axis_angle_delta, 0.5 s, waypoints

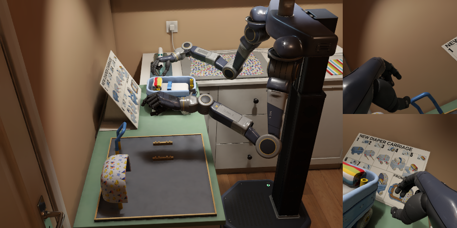R 582 -392 127, 40 50 -77, 86 7 50, 30, tips 15 24 124, 24 69 125, 7 69 125, -10 40 66, -22 39 60. L 608 162 234, 82 -6 -57, -57 -3 -82, 28, tips 15 -17 125, 15 -76 125, 6 -44 74, -10 -40 66, -21 -39 60. Base. Camera 509 1392 973, 0 -85 -53, -100 2 -3

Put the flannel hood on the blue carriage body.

right position: 0.0 0.0 0.0; rotation: -0.72 -0.62 -0.30 0.1; gripper: 3.0; thumb: 0.0 0.0 0.0; index: -0.1 0.0 0.1; middle: 0.0 0.0 0.0; ring: 0.0 0.0 -0.1; little: 0.0 0.0 0.0
left position: 0.5 11.4 -2.0; rotation: 0.23 -0.73 0.64 7.9; gripper: 2.2; thumb: 0.0 -0.3 0.0; index: 0.1 0.1 0.0; middle: 0.0 0.0 0.0; ring: 0.0 0.0 0.0; little: 0.0 0.0 0.0
base: 0.0 0.0 0.0
